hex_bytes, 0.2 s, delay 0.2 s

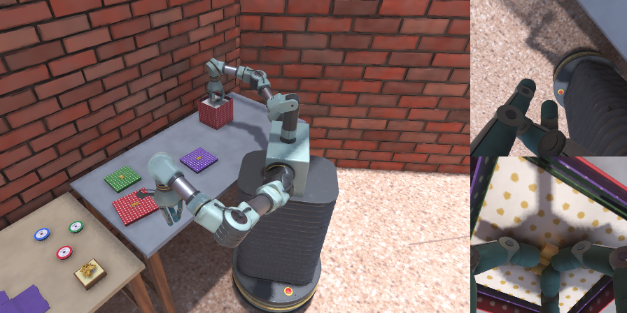R -129 973 1700, 1 100 -1, 75 -1 -66, 10, tips 0 -17 132, 9 6 131, -9 7 131. L -228 850 688, 0 100 0, -56 0 83, 32, tips 0 -34 130, 16 -14 157, -15 -7 155. Base. Camera 1936, 0 64 77, 100 1 0

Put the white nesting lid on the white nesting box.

80C80583E800800800FFF800800800800800800800800800800800800800800800C5A800800800800800800800800800800800800
